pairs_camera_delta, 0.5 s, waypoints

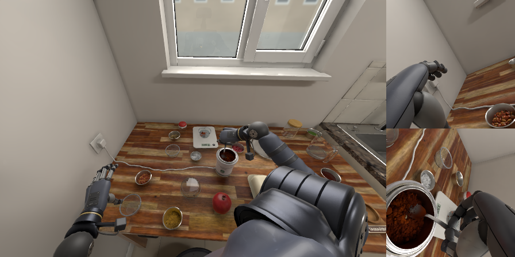R 175 80 698, 13 38 92, -97 -15 20, 0, tips 18 35 106, 19 53 108, 7 44 64, -10 43 57, -22 41 52. L -303 220 520, -2 14 99, 24 96 -13, 96, tips 15 23 117, 21 -117 117, 4 -117 118, -13 -118 115, -27 -112 97. Base. Head -37 41. Camera 681, 0 -75 -66

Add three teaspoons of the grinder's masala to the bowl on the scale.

R: position x=-2 y=+14 z=+2 rotation rx=-8.2 ry=-1.7 rz=+2.0 thumb thumb_x=+0 thumb_y=+4 thumb_z=-2 index index_x=+1 index_y=-4 index_z=-3 middle middle_x=+0 middle_y=+0 middle_z=-1 ring ring_x=+0 ring_y=+0 ring_z=-1 little little_x=+0 little_y=+0 little_z=+0 | L: position x=+0 y=+0 z=+0 thumb thumb_x=-1 thumb_y=+0 thumb_z=+0 index index_x=+0 index_y=-1 index_z=-1 middle middle_x=+0 middle_y=+0 middle_z=+0 little little_x=-1 little_y=-2 little_z=-2 | base forward=+0 left=+0 turn_left=+0.0
